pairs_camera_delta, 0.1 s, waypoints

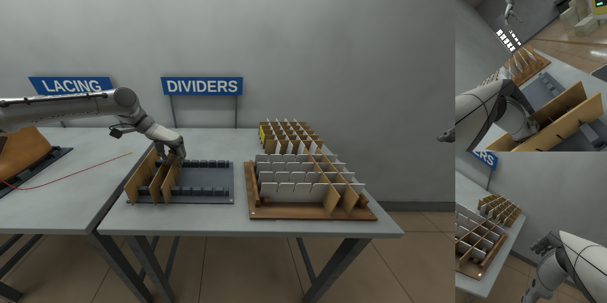R 512 -2 343, 0 84 55, 15 -54 83, 104, tips 9 -10 133, 25 112 135, 7 113 135, -11 113 131. L -187 44 588, 5 83 55, -100 4 4, 5, tips 16 -35 134, 17 -66 135, 7 -47 80, -11 -44 71. Base. Head 9 33. Camera 438, 0 -83 -55

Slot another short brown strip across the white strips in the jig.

R: position x=+1 y=+0 z=+0 rotation rx=+0.1 ry=+0.0 rz=+0.0 thumb thumb_x=+0 thumb_y=+0 thumb_z=+0 index index_x=+0 index_y=+0 index_z=+0 | L: position x=+0 y=+0 z=+0 grip=-5 thumb thumb_x=+1 thumb_y=-5 thumb_z=+0 index index_x=+1 index_y=+5 index_z=+0 middle middle_x=+0 middle_y=+0 middle_z=-1 ring ring_x=+0 ring_y=+0 ring_z=-1 | base forward=+0 left=+0 turn_left=+0.0 | head pan=-0.4 tilt=+0.2
